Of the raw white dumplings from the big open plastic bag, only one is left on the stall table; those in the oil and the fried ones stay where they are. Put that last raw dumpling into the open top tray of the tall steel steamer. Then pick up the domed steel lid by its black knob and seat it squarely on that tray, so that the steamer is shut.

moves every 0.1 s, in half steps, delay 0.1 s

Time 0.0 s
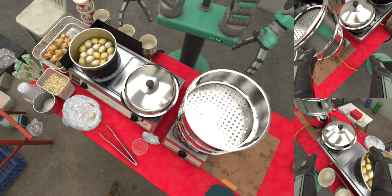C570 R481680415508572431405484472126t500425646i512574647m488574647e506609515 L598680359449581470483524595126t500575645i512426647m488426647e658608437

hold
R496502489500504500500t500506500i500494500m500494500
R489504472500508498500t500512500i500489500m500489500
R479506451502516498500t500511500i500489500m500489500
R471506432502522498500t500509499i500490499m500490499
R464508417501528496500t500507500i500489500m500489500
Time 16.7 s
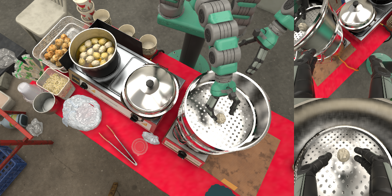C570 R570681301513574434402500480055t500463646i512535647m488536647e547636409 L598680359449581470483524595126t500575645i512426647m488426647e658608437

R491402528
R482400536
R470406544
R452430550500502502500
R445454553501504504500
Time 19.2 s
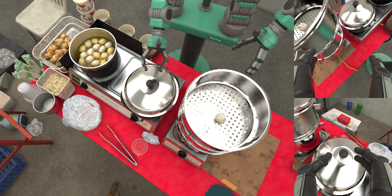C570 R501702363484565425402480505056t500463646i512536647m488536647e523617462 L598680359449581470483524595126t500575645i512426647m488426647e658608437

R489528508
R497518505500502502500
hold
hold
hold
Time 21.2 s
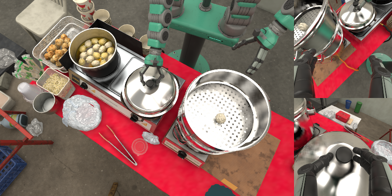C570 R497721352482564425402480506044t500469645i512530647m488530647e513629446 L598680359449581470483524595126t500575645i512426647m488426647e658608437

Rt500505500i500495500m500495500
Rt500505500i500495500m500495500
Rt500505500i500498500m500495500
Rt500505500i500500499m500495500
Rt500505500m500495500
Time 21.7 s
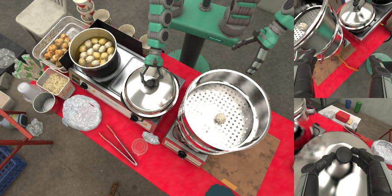C570 R497722352482564425402479506033t500475645i512527647m488524647e513629445 L598680359449581470483524595126t500575645i512426647m488426647e658608437

Rt500505500m500495500
Rt500505500m500495500
Rt500504500i500501500m500495500
Rt500504500m500495500
Rt500499500m500494500
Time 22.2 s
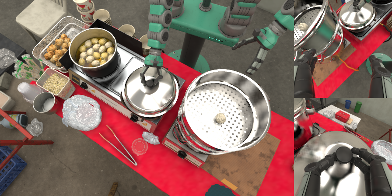C570 R497722352482564425402479506025t500481646i512528646m488518647e513629445 L598680359449581470483524595126t500575645i512426647m488426647e658608437

Rt500499500
Rm500493499
Rm500493499
Rm500493499
Rm500492499
hold
Rm500492499
Rm500491499
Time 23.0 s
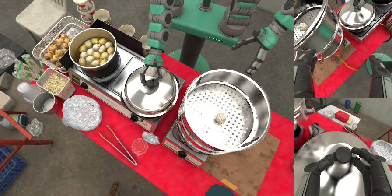C570 R497722352481564426403478506025t500479646i512528646m488514649e514629445 L598680359449581470483524595126t500575645i512426647m488426647e658608437

hold
Rm500490498
Rt500503499i500499500m500493497
Rt500508497i500495499m500489495
Rt500513495i500491498m500486494
R502502498t500514495i500491498m500485494
R502494500502498500500
R500480500502496502500t500512496
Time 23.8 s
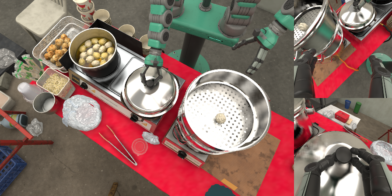C570 R497722352481564426403477506020t500482645i512525646m488512647e515629445 L598680359449581470483524595126t500575645i512426647m488426647e658608437

R498462500501494504500
R498444500501494506500t500511496i500492498m500489496
R496428501501494506500
R496414503501496504500
R499408504
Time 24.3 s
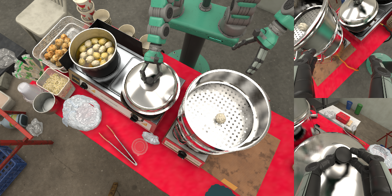C570 R496706352481564426404473500017t500483645i512524646m488509647e521621451 L598680359449581470483524595126t500575645i512426647m488426647e658608437

R500412502
R498420498
R498444500
R500472500
Ri500493498m500490496
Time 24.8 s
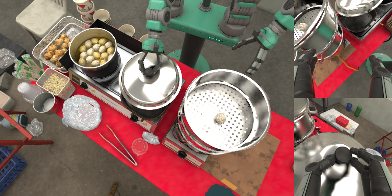C570 R496690353481565426404473500017t500483645i512524646m488509647e527614456 L598680359449581470483524595126t500575645i512426647m488426647e658608437

hold
hold
R500468500498496500500
R498436500498494500500
R498412502498492500500
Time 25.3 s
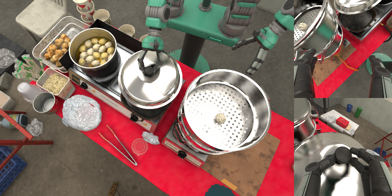C570 R496683352483564425404472498017t500482645i512524646m488509647e527612458 L598680359449581470483524595126t500575645i512426647m488426647e658608437

R498404502500490500500m500491497
R500396500500490500500
R498394498498490500500
R502394498498490498500
R507398495498490498500
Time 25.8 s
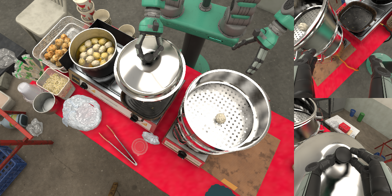C570 R497657352489563423404472490017t500482645i512524646m488509647e526603464 L598680359449581470483524595126t500575645i512426647m488426647e658608437

R523404483498490500500
R538414473498490500500
R557430459498488498500
R574452449496488499500
R583480444496490499500
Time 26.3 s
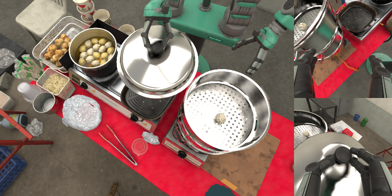C570 R509637344496562422406472482017t500483645i512524646m488509647e529599459 L598680359449581470483524595126t500575645i512426647m488426647e657608437

R587494443498490500500
R587504443498490500500
R589502443496488499500
R589506441496488499500
R585506441498490498500
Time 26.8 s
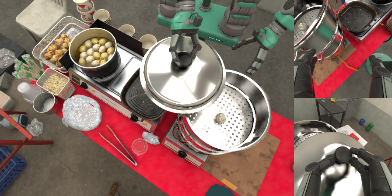C570 R531637329504562421408471474017t500483645i512524646m488509647e537604446 L598680359449581470483524595126t500575645i512426647m488426647e657608437

R589504443496490499500
R587508441498490498500
R585506441498490498500
R579506446498490498500
R572510452496490499500
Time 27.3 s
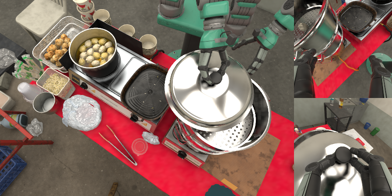C570 R554638314510561421410471466017t500483645i512524646m488509647e543612430 L598680359449581470483524595126t500575645i512426647m488426647e657608437

R563512458496490499500
R552522464498492498500
R541520470498494498500
R530522478498496500500
R519520484
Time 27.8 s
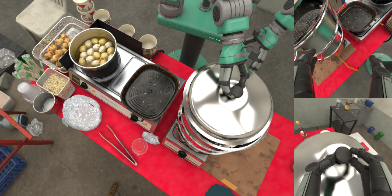C570 R567643304515560421413471461017t500483645i512524646m488509647e546620419 L598680359449581470483524595126t500575645i512426647m488426647e657608437

R511508492
R504500497500498498500i500492497m500492497
hold
hold
R500506500
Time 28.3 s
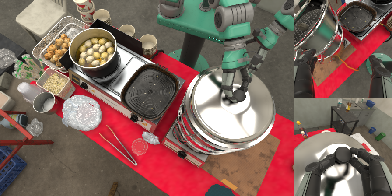C570 R569644303516559421413471461017t500483645i512524645m488510647e546621418 L598680359449581470483524595126t500575645i512426647m488426647e658608437

R500514500
R500518500
R500518500
R500518502
R500516502
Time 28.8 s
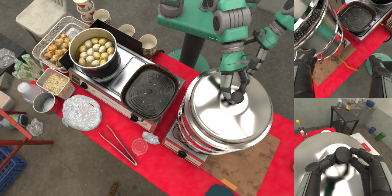C570 R569649303516559421413471461017t500483645i512524645m488510647e548621420 L598680359449581470483524595126t500575645i512426647m488426647e658608437

R500514500
R500510500
R500506500
hold
hold
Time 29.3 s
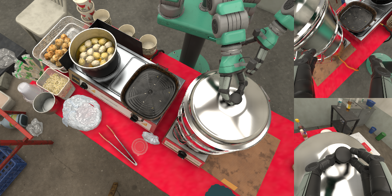C570 R569651303516559421413471461017t500483645i512524645m488509647e548621420 L598680359449581470483524595126t500575645i512426647m488426647e658608437

R500500502t500509497i500494499m500494499
Rt500503499i500498500m500498500
R498498502t500499500i500501500m500501500
R498496502502502498500
R498496502501504494500t500498500i500502500m500502500
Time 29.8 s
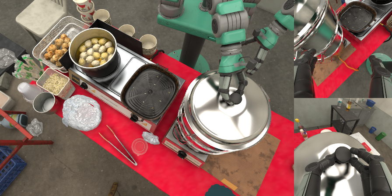C570 R568651304516559421412472461020t500481645i512525646m488510647e548621420 L598680359449581470483524595126t500575645i512426647m488426647e658608437

R501494504500506492500t500498500i500503500m500503500
R499492506501506494500t500494499i500506500m500508499
R497488507501506494500t500488500i500512501m500516499
R498484509501504496500t500481499i500517501m500526498
R498482511t500476499i500519501m500533497
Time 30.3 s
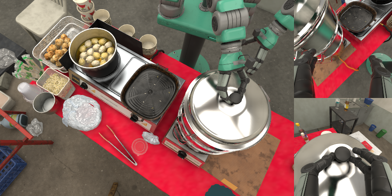C570 R568649305516559421409477465046t500468645i512536647m488526647e549620422 L598680359449581470483524595126t500575645i512426647m488426647e658608437

R497478515t500479499i500520500m500526499
R494470522t500489500i500513499m500513500
R494458532t500497500i500506499m500503501
R491450538t500501501i500500499m500499501
R490442545i500497500
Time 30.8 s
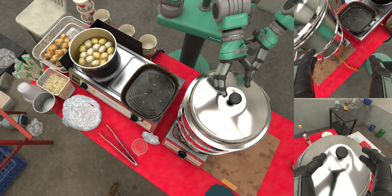C570 R566638313516559421409477465084t500450645i512554646m488549646e548614428 L598680359449581470483524595126t500575645i512426647m488426647e658608437

R490438547i500496500
R492436544i500496500
R492440542i500496500
R491452536
R491460530
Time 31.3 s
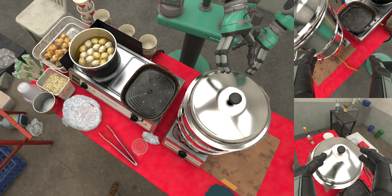C570 R565624324516559421409477465081t500450646i512549646m488548646e547606438 L598680359449581470483524595126t500575645i512426647m488426647e658608437

R494468523
R496474521
R498484511
hold
hold
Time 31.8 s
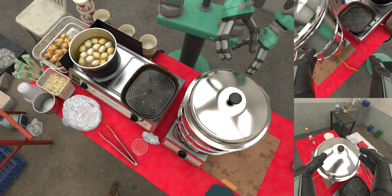C570 R564618328516559421409477465081t500450646i512548646m488548646e545604440 L598680359449581470483524595126t500575645i512426647m488426647e658608437

R500500500
hold
hold
hold
hold
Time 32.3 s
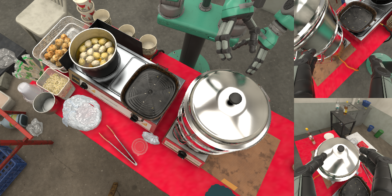C570 R564618328516559421409477465081t500450646i512548646m488548646e545604440 L598680359449581470483524595126t500575645i512426647m488426647e658608437

hold
hold
hold
hold
hold
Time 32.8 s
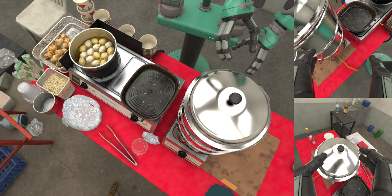C570 R564618328516559421409477465081t500450646i512548646m488548646e545604440 L598680359449581470483524595126t500575645i512426647m488426647e658608437

done
